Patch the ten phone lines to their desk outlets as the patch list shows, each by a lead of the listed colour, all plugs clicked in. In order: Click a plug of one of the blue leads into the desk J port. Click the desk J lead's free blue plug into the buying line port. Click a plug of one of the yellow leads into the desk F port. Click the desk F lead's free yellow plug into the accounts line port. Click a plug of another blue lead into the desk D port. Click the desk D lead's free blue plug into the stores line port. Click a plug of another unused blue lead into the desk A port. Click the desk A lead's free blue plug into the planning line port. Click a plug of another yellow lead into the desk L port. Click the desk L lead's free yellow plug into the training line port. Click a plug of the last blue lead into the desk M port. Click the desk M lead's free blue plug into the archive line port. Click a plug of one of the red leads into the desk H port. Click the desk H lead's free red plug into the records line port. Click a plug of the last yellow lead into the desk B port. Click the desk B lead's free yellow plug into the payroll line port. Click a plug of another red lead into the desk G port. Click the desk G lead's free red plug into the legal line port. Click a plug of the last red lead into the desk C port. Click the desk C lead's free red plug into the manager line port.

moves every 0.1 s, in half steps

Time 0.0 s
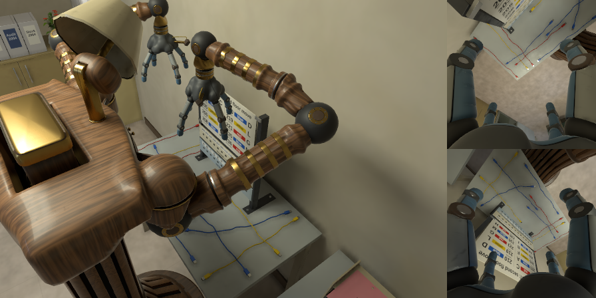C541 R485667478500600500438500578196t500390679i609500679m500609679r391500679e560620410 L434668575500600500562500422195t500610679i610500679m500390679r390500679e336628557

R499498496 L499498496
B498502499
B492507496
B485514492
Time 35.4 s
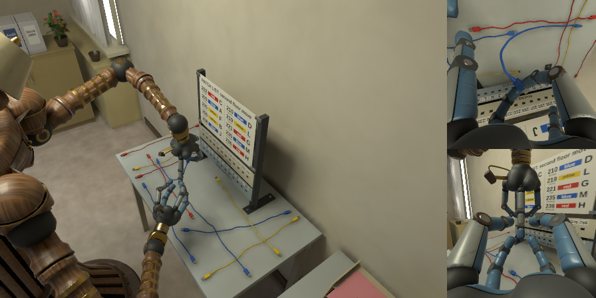C541 R450759480524469592574567503050t500465679i535500679m500535679r465500679e435749316 L461755520508595529404500527009t500515662i627500672m500486662r378500675e384666572

R500496514t500505500i495500500m500495500r505500500 L496502490
R504492530499502499500t500505500 L493506479
R510488549t500505500i494500500m500495500r506500500 L490508470
R513490564t500505500i494500500m500495500r506500500 L489510466
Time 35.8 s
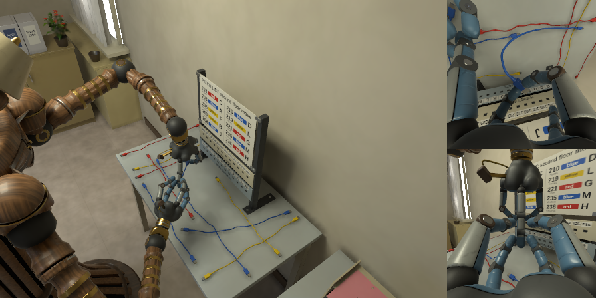C541 R452758486525469592574567502040t500470679i530500679m500530679r470500679e436753321 L460756515508595529404500527009t500515662i627500672m500486662r378500675e386667571

R513500564t500504499i494500498m500494498r506500498e513530558 L490508470
R511510557499502501500t500502500i498500500m500498500r502500500e511524554 L492506477
R510512547m500499500e507520547 L493502487
R506508537e506516537
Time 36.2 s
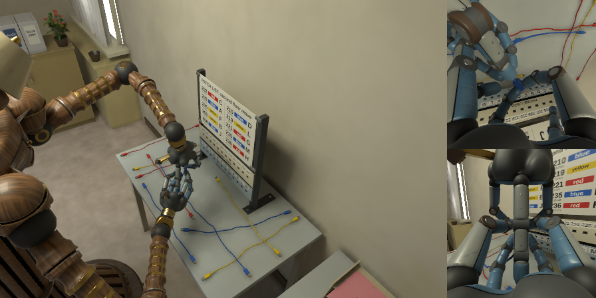C541 R455759498525469592574567502033t500474679i526500679m500526678r474500679e438759332 L459758511508595529404500527009t500515662i627500672m500486662r378500675e389668569

R504502527e504512527
R501498518t500503500i497500500m500498500r503500500e504508518
R500494508t500505500i494500500m500496501r506500500e503504508
R499496501t500505500m500495501e501502504
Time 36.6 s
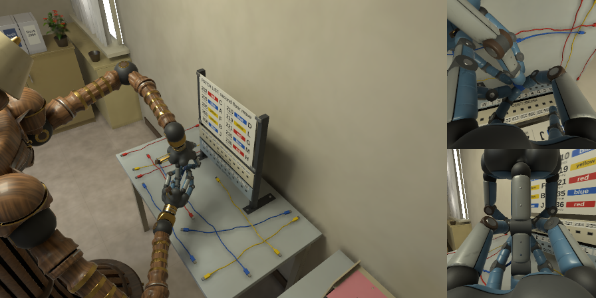C541 R456759503526469592574567502030t500476679i525500679m500525679r475500679e439761336 L458758510508595529404500527009t500515662i627500672m500486662r378500675e389668569

Rt500506500i494500500m500494500r506500500e501500501
Rt500505499i494500499m500493499r506500499
Rt500506499i494500499m500493499r506500499
Rt500500499i494500500m500494500r506500500
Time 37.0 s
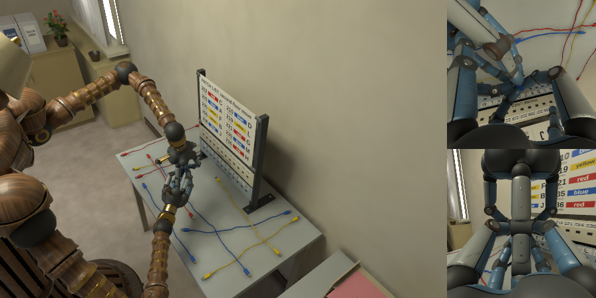C541 R456759503526470592574567501017t500482679i518500679m500518679r482500679e439761336 L458758510508595529404500527009t500515662i627500672m500486662r378500675e389668569

Rt500499500i499500500m500495500r501500500
Rt500504498i495500497m500495497r505500497
R499498501t500507498i492500495m500493495r508500495
Rt500507497
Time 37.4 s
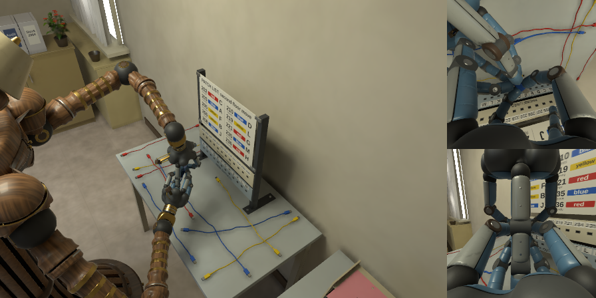C541 R457759503526470592574567501011t500483679i515500679m500513679r485500679e439761336 L458758511508595529404500527009t500515662i627500672m500486662r378500675e389668569

hold
Rm500496498r506499497 L497500497497498500500
Ri495501498 L497500497487498501500
Rt500504498i494500497m500495497r507499496 L499498499475500506500
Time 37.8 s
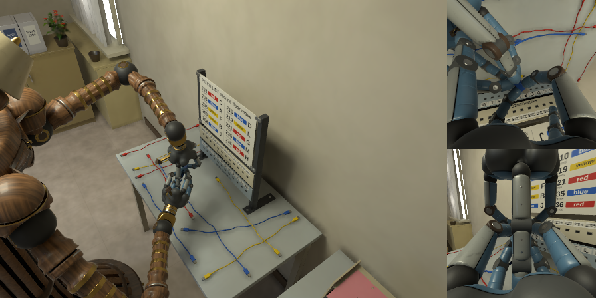C541 R457759503526469592574567501005t500487677i512500677m500511677r487500678e439761336 L458758510507596526403500526009t500515662i627500672m500486662r378500675e387669571

Ri493500496m500494496r508500495 L497498500462500510500
Rt500504498i493500496m500493496r509500495 L497498500455500511500t500494496i502500499m500510493e456552541
Rt500505498i492500495m500492496r510500495 L497498500460500508500t500498499i501500500m500504498
Rt500506497i491500494m500491495r511500494 L499498499469500506500t500501500m501500500
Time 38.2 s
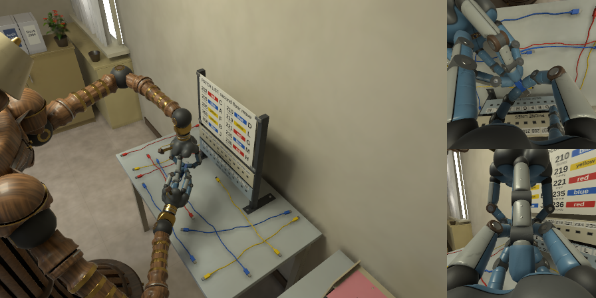C541 R457759503526470592574567501003t500488677i511500677m500510676r487500677e439761336 L458758510499600497403500526010t500515662i628500672m498486662r378500675e379679579

Ri489500494m500490494r512500493 L499498499482500504500t500501500i499500501m501499500
Rt500507496i488500493m500488493r514500492 L499496499492500503500t500502499m501498499
Rt500508495i487500492m500487492r515500491 L497486500t500502499m501498499
Rt500509495i486500491m500486491r516500490 L497470503t500503499m500497499
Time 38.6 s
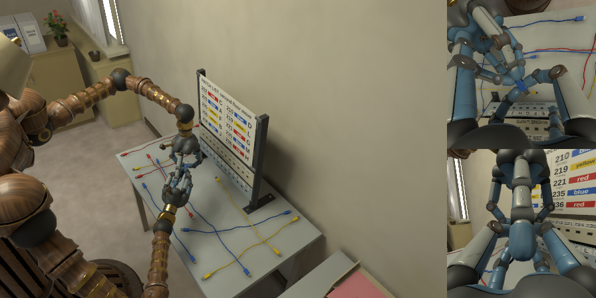C541 R457759503526470592574567501003t500488677i511500677m500510677r488500677e439761336 L458756509497599488403500526015t500518662i627500673m499484662r378500675e377682581

Ri485500490m500485490r517500489 L497444506t500502500i504500497m500497500r496500497
R499498499t500510494i483500490m500484490r518500489 L493426513501498499500i511500492m500497501r487500491e489458503
R507500501497506500500t500511494i482500489m500483489r519500488 L467442535504486496500t500500501i515500489r485500490e456456521
R517504506494514503500 L441472559508474492500i512500491r484500489
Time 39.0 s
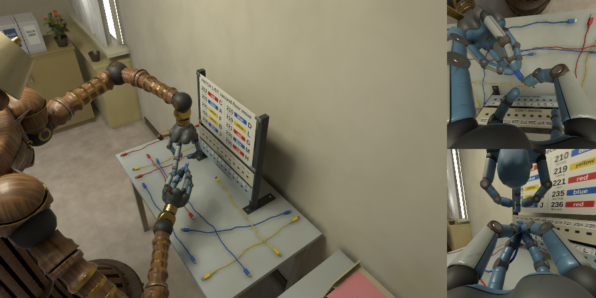C541 R458759503528470591574567500002t500488677i511500677m500510677r488500677e438762336 L456744514499599489402501522020t500520662i636500666m499480662r367500668e372674583

R531508511492522506500t500511493 L425500572513470487500i508500493m501499501r488500491
R544508516489530508500t500511493m500482488 L424514571514470483500i505500496r493500494e401488540
R554512517487538510500 L428520566514472480500i504500496r497500497e398488534
R565520520483544511500 L431522566513472482500r498500498e397496530
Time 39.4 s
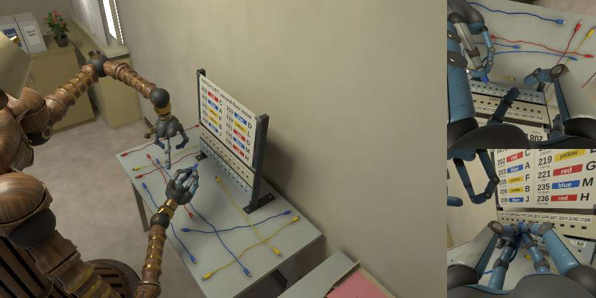C541 R468762506548479585568571479002t500489677i511500677m500510677r488500678e429773342 L440746530514599501401514500020t500520663i644500660m500480663r357500661e348670593

R571530523482548513500 L429524568510470484500r496500496e395504525
R569546521482546513500 L422524575506468489500e390510520
R565562517484540510500 L415524579501466496500e384516517
R555574513489530508500 L415526582494464506500r495500496e394516510
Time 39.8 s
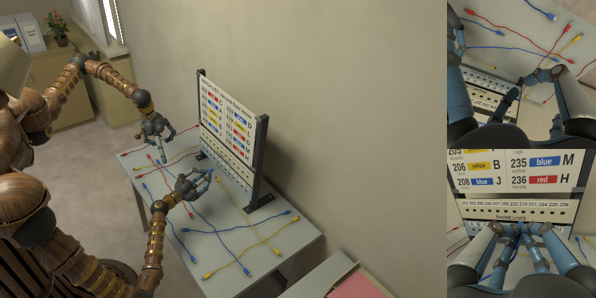C541 R484772511574494567550571451002t500489677i511500677m500510677r488500678e429778359 L424752548521597509406523476021t500520663i646500657m500480663r357500661e323672598

R547578510492522506500 L419524581489464514500e412514503
R541570507496516504500 L429520574486468520500r497500497e439512499
R535556507497512503500 L442518561486472523500e458506500
R531540511 L459512541490480518500
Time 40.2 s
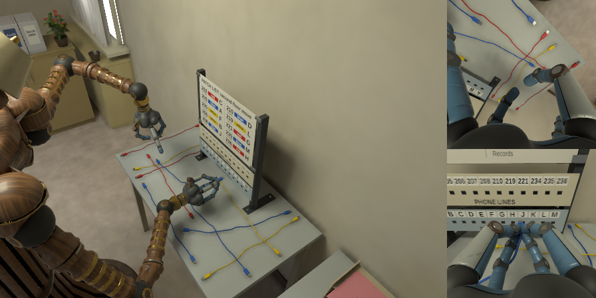C541 R494788513582499558541571443002t500489677i511500677m500510677r488500678e425782368 L408757564507600503413508452021t500520663i646500657m500480663r354500657e306675598

R528528514499502501500 L475506523493490513500
R524520513 L489502508496496507500
R518514510
R508506506 L500498497501500501500
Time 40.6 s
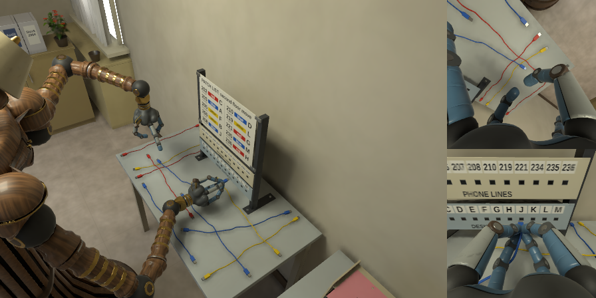C541 R500793516582500557541570442002t500489677i511500677m500510677r488500678e426781373 L405758568501600499415500447021t500520663i646500657m500480663r354500657e305675598

hold
hold
R499498496
hold
hold
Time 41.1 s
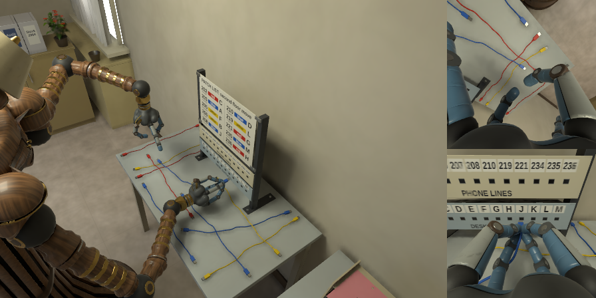C541 R500794516582500557540570442002t500489677i511500677m500510677r488500678e426781374 L405758568501600500415500447021t500520663i646500657m500480663r354500657e305675598

R500498497 L499498496
R501498496 L500498494
hold
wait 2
R501498499497502500500
